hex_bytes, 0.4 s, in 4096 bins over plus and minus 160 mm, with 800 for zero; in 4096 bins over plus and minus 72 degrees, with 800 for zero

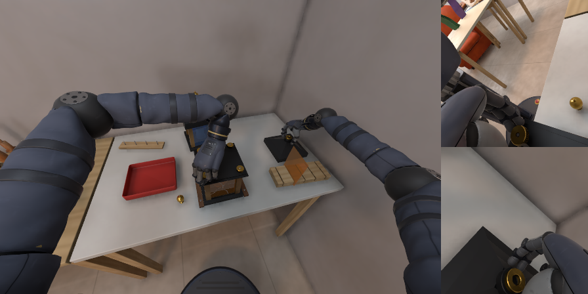R 351 514 580, 0 100 2, -31 -2 95, 47, tips 15 16 124, 24 78 125, 6 78 126, -10 40 66, -22 39 60. L -48 409 283, 1 100 -1, 49 0 87, 22, tips 16 -27 125, 24 -64 125, 7 -64 125, -10 -40 66, -21 -39 59. Base. Head 0 45. Camera 590, 0 71 71, 100 0 0

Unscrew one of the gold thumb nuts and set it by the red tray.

8008008008008008008158008008008008008008008008008008008008008008008017FB7FE801804817F8281C6EB79A7EE8A57D27FB8937CC7FF7FC7E18077FC7E2800800800800800
